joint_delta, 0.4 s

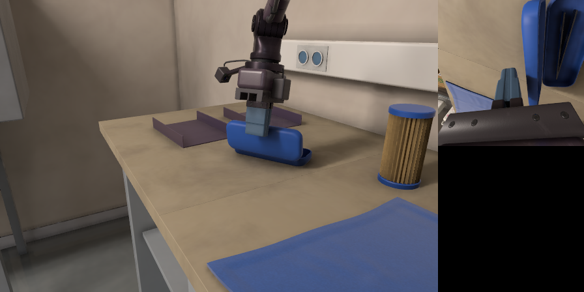R joints 46 67 -19 61 30 65 -54, 319 -410 82, 6 20 -98, -28 -94 -21, 0. Camera 214 146 254, 29 -89 -34, -95 -30 -2

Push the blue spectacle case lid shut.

R508526503468500505503501
